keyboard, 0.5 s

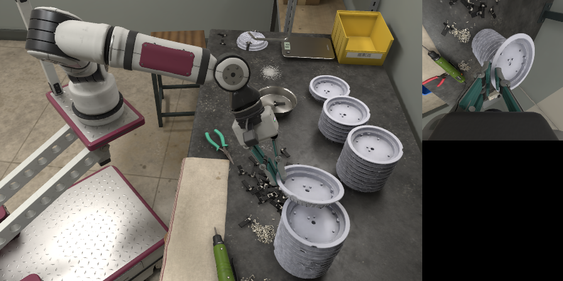R 145 614 492, 43 81 -39, 88 -48 -3, 9. Camera 855, 0 72 69, 100 0 0

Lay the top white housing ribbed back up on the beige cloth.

> a21 w19 k14 q15 j3 x9
